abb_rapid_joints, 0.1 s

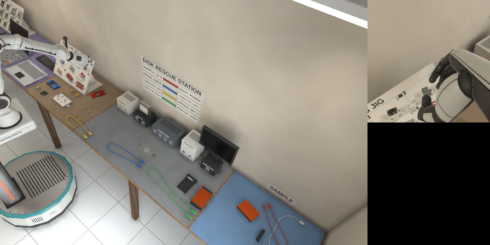R joints -7 11 115 33 15 26, 696 172 281, 24 69 -68, 79 -55 -28, 21, tips 24 37 154, 24 96 157, 9 62 105, -14 57 94, -31 55 84. Torso joints 564. Base. Camera -26 -1554 1550, 52 44 -73, 72 -68 11
MoveAbsJ [-7.2,10.7,115.0,33.5,14.9,26.2], vmax, fine, tool0;
g_MoveTo 20.5;
Set_thumb [23.6,37.4,154.5];
Set_index [23.8,96.3,156.6];
Set_middle [8.6,62.1,105.4];
Set_ring [-14.0,56.6,94.0];
Set_little [-30.5,55.4,84.4];
Set_torso [563.5];
Set_base [0.0,0.0,0.0];

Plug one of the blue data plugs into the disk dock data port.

MoveAbsJ [-7.1,10.3,115.9,33.0,14.0,28.0], vmax, fine, tool0;
g_MoveTo 20.3;
Set_thumb [23.7,36.9,154.5];
Set_index [23.7,96.8,156.3];
Set_middle [8.9,62.1,105.7];
Set_ring [-14.1,56.6,93.9];
Set_little [-30.1,55.7,83.7];
Set_base [0.0,0.1,0.0];
